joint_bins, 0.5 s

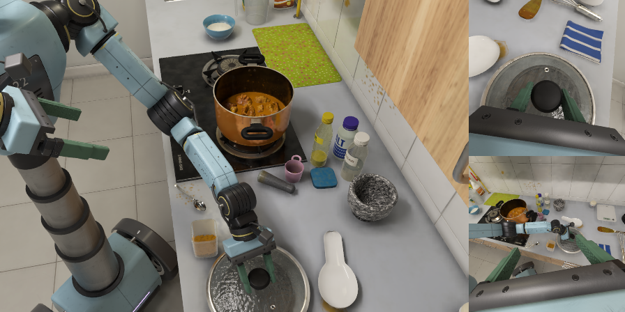R joints 80 36 -40 124 -90 85 14, 381 -49 522, 33 68 -65, 93 -36 9, 110. L joints 44 8 -41 51 -140 45 -12, 650 80 59, 55 -36 -75, -54 -84 1, 53. Torso joints 450. Camera 829 -299 976, -37 55 -75, 84 55 0

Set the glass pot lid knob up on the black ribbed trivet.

128 128 128 127 128 128 127 255 128 124 127 112 133 117 119 100 128
